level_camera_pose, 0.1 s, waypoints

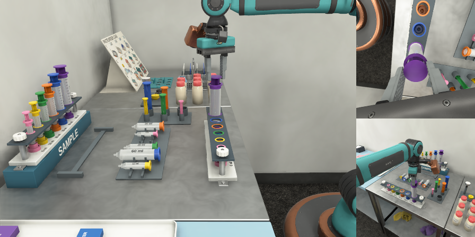R 111 236 977, -1 100 0, -94 0 -34, 39. Camera 430, -1 36 93, 100 4 0
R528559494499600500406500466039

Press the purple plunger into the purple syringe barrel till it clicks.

R528559494499600500406499466050
